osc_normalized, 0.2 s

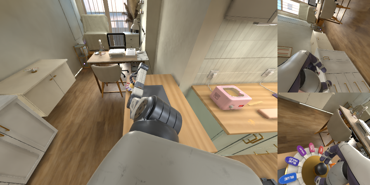R 343 -790 87, -1 -1 -100, 90 -44 0, 39, tips 16 20 125, 24 73 125, 7 74 125, -10 41 65, -22 39 59. L 480 339 324, 55 15 -82, -35 93 -7, 12, tips 15 -28 125, 16 -66 126, 7 -43 74, -10 -40 66, -22 -39 59. Base. Head -73 42. Camera 74 -80 640, 22 -71 -67, -96 -29 0

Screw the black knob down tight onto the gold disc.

[0.001, 0.003, 0.004, 0.000, -0.003, 0.529, 0.63, 0.000, 0.055, 0.000, 0.000, -0.054, 0.001, 0.000, -0.055, 0.000, 0.000, -0.006, 0.003, 0.000, 0.000, 0.000, 0.000, 0.000, 0.000, 0.000, 0.000, 0.000, 0.76, 0.000, 0.000, 0.000, 0.000, 0.000, 0.000, 0.000, 0.000, 0.000, 0.000, 0.000, 0.000, 0.000, 0.000, 0.000, 0.000, 0.000, 0.000, 0.000, 0.000]
